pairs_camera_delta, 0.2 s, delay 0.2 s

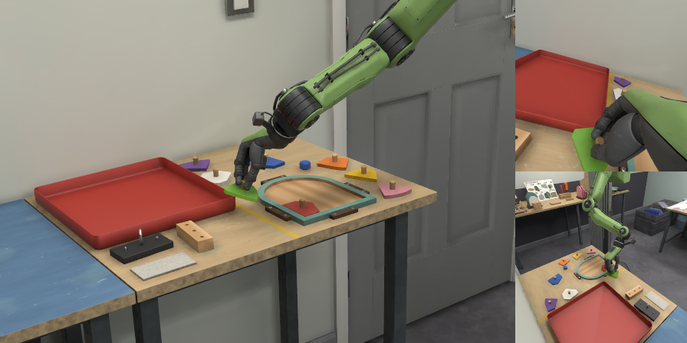R -25 21 1808, -26 94 24, -41 -33 85, 7, tips 15 36 125, 24 58 125, 6 59 125, -10 41 62. Base. Camera 727, -4 -94 -34

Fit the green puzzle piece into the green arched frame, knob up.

position x=+18 y=-13 z=+28 rotation rx=+0.9 ry=-16.7 rz=-3.7 grip=-7 thumb thumb_x=+1 thumb_y=+5 thumb_z=-1 index index_x=-1 index_y=-2 index_z=-1 middle middle_x=+0 middle_y=-2 middle_z=-1 ring ring_x=+0 ring_y=+0 ring_z=+0 | base forward=+0 left=+0 turn_left=+0.0
